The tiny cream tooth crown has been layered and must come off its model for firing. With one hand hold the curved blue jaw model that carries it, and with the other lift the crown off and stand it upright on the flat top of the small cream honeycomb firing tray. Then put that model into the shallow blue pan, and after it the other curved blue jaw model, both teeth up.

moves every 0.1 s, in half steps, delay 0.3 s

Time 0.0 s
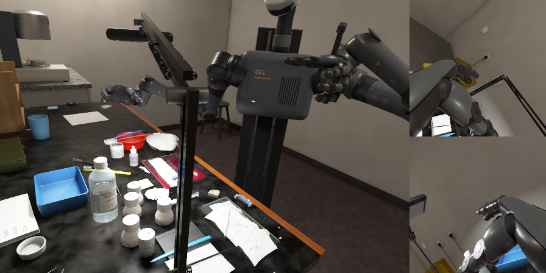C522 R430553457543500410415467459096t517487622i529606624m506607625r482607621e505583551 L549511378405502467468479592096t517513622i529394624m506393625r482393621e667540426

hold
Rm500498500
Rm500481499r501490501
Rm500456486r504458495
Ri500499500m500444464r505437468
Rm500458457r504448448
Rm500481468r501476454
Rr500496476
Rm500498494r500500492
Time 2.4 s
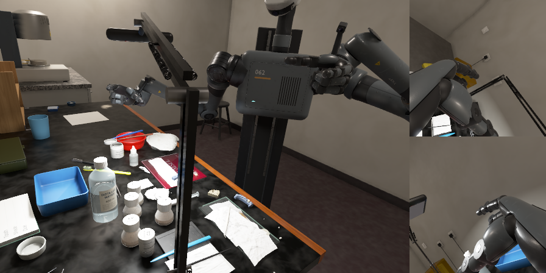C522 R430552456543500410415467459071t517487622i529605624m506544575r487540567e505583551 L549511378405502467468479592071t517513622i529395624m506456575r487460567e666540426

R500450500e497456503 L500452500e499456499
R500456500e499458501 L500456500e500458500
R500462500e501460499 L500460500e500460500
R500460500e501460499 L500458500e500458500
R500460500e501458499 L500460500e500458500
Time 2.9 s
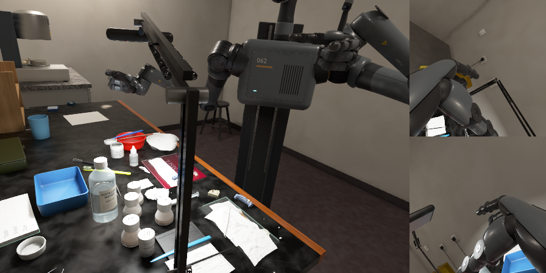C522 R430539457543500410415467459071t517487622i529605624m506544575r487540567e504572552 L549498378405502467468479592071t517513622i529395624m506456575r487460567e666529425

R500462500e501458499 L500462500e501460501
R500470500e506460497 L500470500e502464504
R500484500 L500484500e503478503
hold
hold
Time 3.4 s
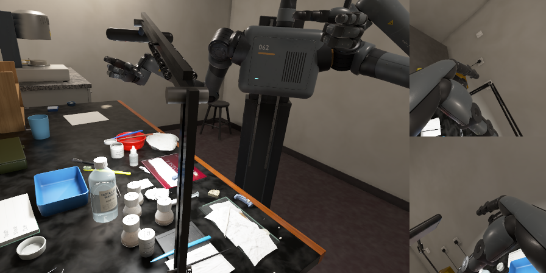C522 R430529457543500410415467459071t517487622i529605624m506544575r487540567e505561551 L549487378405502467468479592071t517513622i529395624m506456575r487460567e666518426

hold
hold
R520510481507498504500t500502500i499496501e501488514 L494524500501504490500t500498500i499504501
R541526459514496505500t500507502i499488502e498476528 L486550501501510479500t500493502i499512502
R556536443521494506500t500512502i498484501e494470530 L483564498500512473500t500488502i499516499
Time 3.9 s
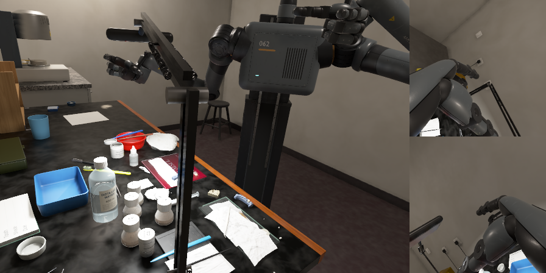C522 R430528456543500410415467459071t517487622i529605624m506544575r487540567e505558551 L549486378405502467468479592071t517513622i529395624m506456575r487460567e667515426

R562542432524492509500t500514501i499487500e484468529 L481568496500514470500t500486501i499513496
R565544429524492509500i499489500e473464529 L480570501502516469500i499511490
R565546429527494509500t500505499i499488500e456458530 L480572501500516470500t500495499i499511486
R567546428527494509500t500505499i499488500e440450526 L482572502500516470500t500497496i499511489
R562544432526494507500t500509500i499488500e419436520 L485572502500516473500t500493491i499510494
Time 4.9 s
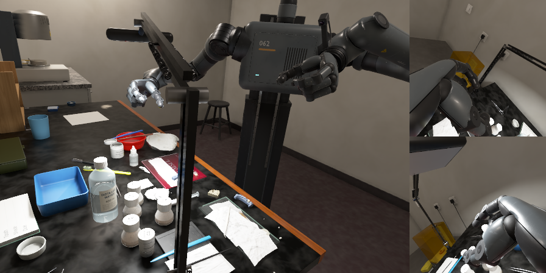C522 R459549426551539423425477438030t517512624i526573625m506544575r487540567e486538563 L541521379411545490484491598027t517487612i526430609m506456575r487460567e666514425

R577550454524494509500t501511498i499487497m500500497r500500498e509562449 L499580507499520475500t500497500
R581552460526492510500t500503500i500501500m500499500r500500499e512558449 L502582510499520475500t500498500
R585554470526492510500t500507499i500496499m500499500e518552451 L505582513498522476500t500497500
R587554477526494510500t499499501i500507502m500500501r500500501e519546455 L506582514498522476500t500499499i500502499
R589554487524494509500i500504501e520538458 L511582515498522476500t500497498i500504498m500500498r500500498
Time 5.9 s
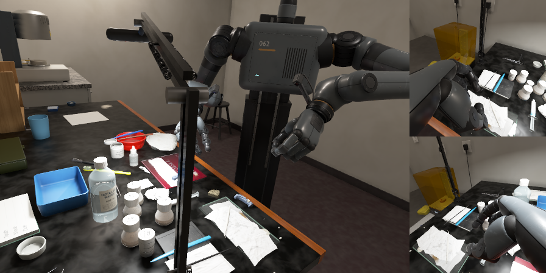C522 R503576411550574455436496424017t517523624i526570625m506544575r487540567e490561541 L543564386440579516519494598012t517474607i526435608m506457574r487460566e663516423

R571572500526492507500 L516586512496524480500
R559574500523492508500 L510580507499522483500
R538568500514494505500 L506566503500514489500
R518554501507498501500e502504491 L501550501
R506532503 L500530503
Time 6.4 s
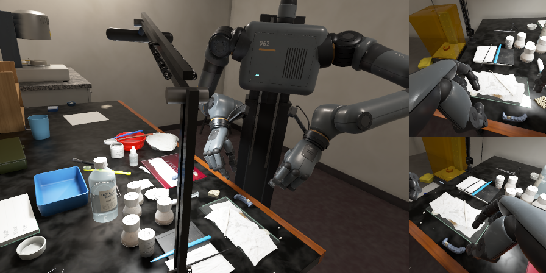C522 R524594412546586477441510420017t517523624i526570625m506544575r487540567e496568530 L549588390462589524539491592012t517474608i526433609m506456575r487460567e661519423

hold
R500500500
hold
hold
hold
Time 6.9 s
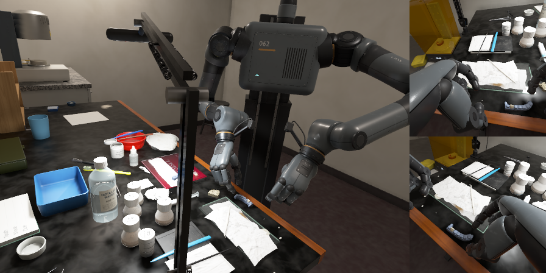C522 R528604412545587482442513419017t517523624i526570625m506544575r487540567e498570528 L549597390466590526542490590012t517474608i526433609m506456575r487460567e658523422

R508510488500498500500t500507500i499494500
R515522478
R512532484500498500500i499494500
R505532494t501504499i500496499
R501520499t501509497i499491497m500500498r500500498
Rt500502499i500497499m500500501r500501500
Rt500504499i500495499m500500499r500500499
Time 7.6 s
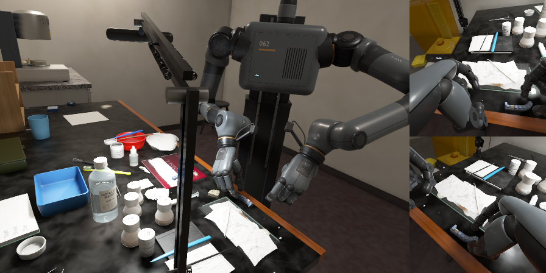C522 R530608409545587483443513419008t517529624i525564625m506544575r487540567e499571525 L549597390466590526542490590012t517474608i526433609m506456575r487460567e658523422

R500500500t500506499i499494499m500500497r500500497
Rt500501500i500499500
R500498500t500501500i500499500m500500497r500500497
Rt500502500i500498500m500500497r500500497
R500498500m500500497
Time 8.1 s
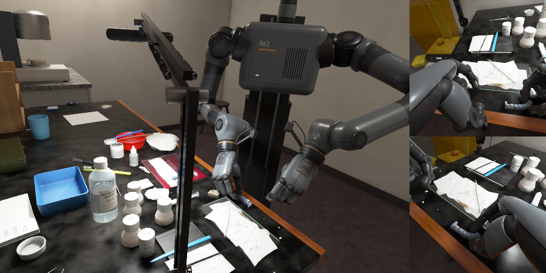C522 R531610409545587482443513419000t517535622i524557624m506544573r487540565e499571525 L549597390466590526542490590012t517474608i526433609m506456575r487460567e658523422

Rt501503499i500497499m500500497r500501498
Rt501504499i500496499m500500497r500501498
Rt501504499
Rr500501498
Rt501505499m500500499
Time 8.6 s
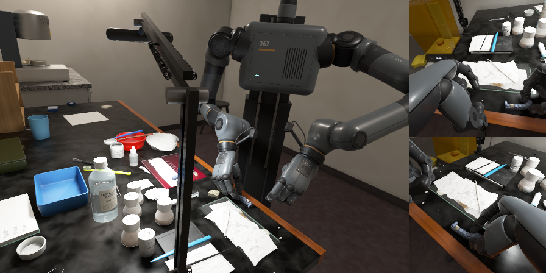C522 R531610409545587482443513419000t517535623i524557624m506544568r487541561e499571525 L549597390466590526542490590012t517474608i526433609m506456575r487460567e658523422

Ri500496498
Rm500501499
Ri500495498r500500499
hold
hold
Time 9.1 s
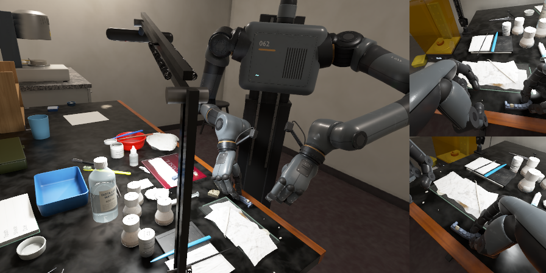C522 R531610409545587482443513419000t517536623i524556624m506544566r487542558e499571525 L549597390466590526542490590012t517474608i526433609m506456575r487460567e658523422

R500494500
R500490500
R500484500t501503499i500498499
R500482500r500500501
R500486500m500499501
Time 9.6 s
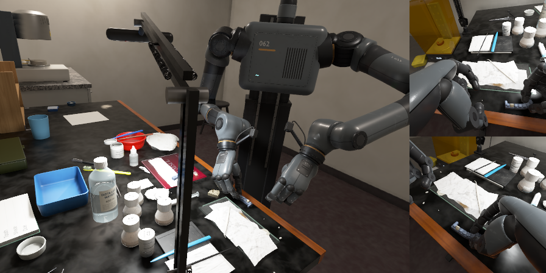C522 R531609409545587482443513419000t517536623i524556624m506545565r487542557e499571525 L549597390466590526542490590012t517474608i526433609m506456575r487460567e658523422

Rr500500502
hold
hold
R499480501500496500500 L482498508503498503500
R492462500500494500500 L462498517503494506500
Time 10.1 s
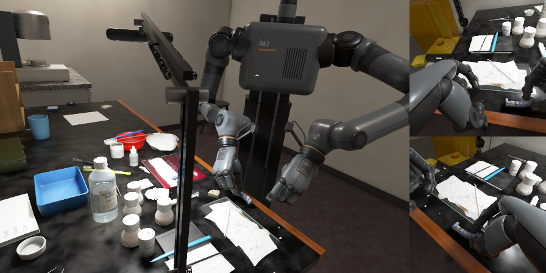C522 R531606409545587482443513419000t517536622i524556624m506544566r487542559e499571524 L549597390466590526542490590012t517474608i526433609m506456575r487460567e658523422

R463460501500488500500 L442498528506492508500
R435474505500480500500e431478501 L429496533507490510500
R418484506500476500500 L421496536507488510500
R412494506500476500500 L419496537507488510500
R411500508501476499500 L421496539509490511500
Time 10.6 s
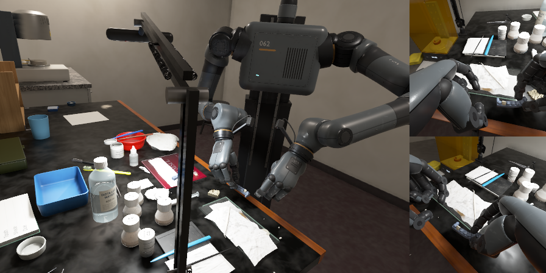C522 R526600409546588486449513415000t517536622i524556624m506544566r487542559e495570524 L540597394461588528538488592012t517474608i526433609m506456575r487460567e654526421

R414500508501476499500t500503499i499496499 L422494537508490512500
R424498506500480500500t500505499i499495499r500500499 L422500537508488512500
R441500505500484500500t501506498i500494498m500501499r500500498 L426506535509488511500
R468500503t501507498i499493497m500501498e472476501 L440510529506492508500
Rt502506499i500494498r500501498 L457512523505494507500
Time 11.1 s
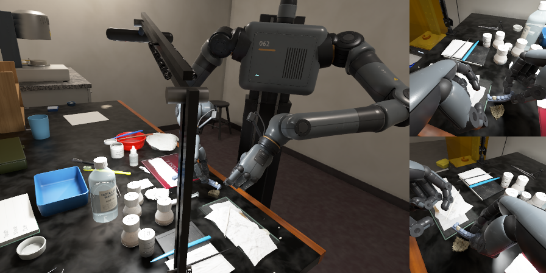C522 R502600412548588496469513406000t517536622i524556624m506544566r487542559e474560526 L518595404449581530530485594012t517474608i526433609m506456575r487460567e640536420

Rt502502500i500498500 L479510514502496504500
Rm500500501r500500501
Rt501502499m500499502 L500500500
Rt501503499i500496498r500499502
L499500499499500499500t500497500i500503500
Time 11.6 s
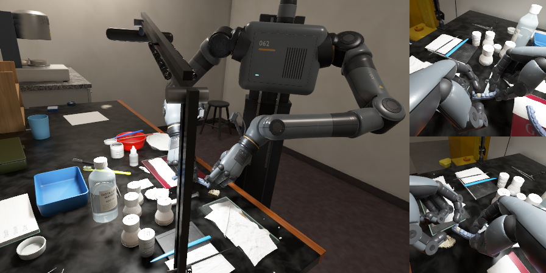C522 R496600412548588499474513404000t517537623i524556624m506545564r486543557e467555526 L506598411443577530525482595012t517474608i526433609m506456575r487460567e629544423

L493502493494496489500t500498499i500502499
L487506488488494478500t501492497i500508497m500500498r500500498
L487512488485492475500t500497500i500504500m500500499r500499500
L488518492486492476500t500497499i499504499m500500499r500500499
L496518496491494483500t499503501i500499501m500500501r500500501
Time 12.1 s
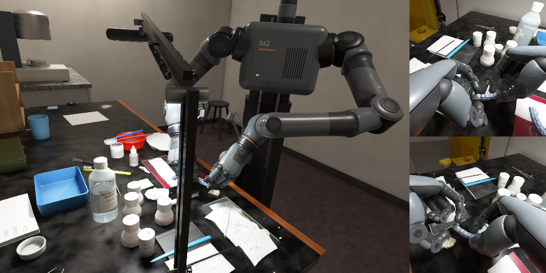C522 R497600412548588499474513404000t517536623i524556624m506544566r487542559e468555526 L505598410447580526523484596009t517472607i526436609m506456575r487460567e627544423

L499514499t500502500i500501500
Lt500496499i499506498m500500498r500500498
L501502501t500500501i500500501m500500501r500500501
Lt500500501i500498501m500500501r500500501
hold
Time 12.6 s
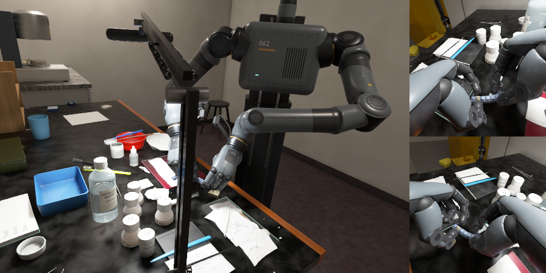C522 R496600412548588499474513404000t517536623i524556624m506544566r487542559e468555526 L504603408458589517516489598005t517470607i525440608m506456575r487460566e617543422

L500500500t500498500i500503500
Lt500495500
Lt500495500i500505500
L500500500t500496500i500505500
Lt500497500i500499500
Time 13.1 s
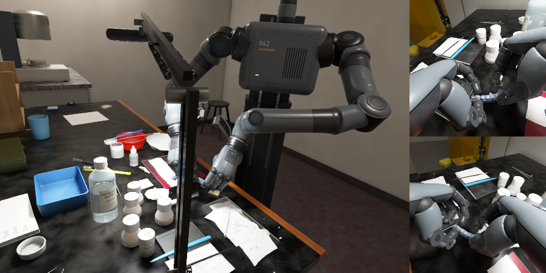C522 R496600412548588499474513404000t517536623i524556624m506544566r487542559e468555526 L504603408458589517516489598002t517468608i525441609m506456575r487460567e617543422

Lt500497500i500498500
Lt500500499i500502499m500500499r500500499
Lt500499499i499505499m500500497r500500497
hold
Lm500500497r500500497
